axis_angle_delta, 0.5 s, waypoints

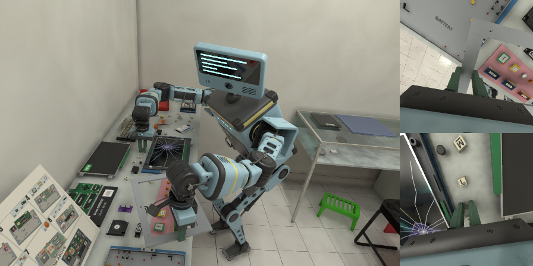R 581 -117 13, 0 0 -100, 88 -47 0, 12. L 636 508 113, -1 1 -100, -9 -100 -1, 26. Base. Camera 862 983 742, -42 -77 -48, -89 44 9

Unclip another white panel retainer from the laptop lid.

right position: -0.1 0.1 1.1; rotation: 0.72 0.60 -0.35 0.1; gripper: 2.3
left position: 0.0 0.0 0.0; rotation: -0.97 0.25 0.02 0.1; gripper: 0.0
base: 0.0 0.0 0.0
